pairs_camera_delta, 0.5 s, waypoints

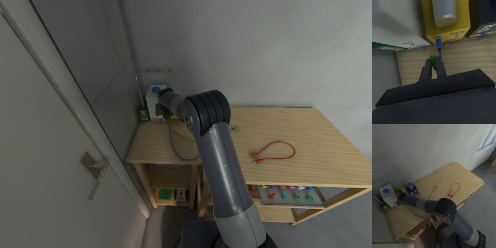R -114 -42 849, -13 35 93, 99 0 14, 14. Base. Camera 658, 0 -72 -69

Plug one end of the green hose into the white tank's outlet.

position x=-27 y=+1 z=+5 rotation rx=+0.2 ry=+5.1 rz=+5.5 grip=-14 | base forward=+0 left=+0 turn_left=+0.0
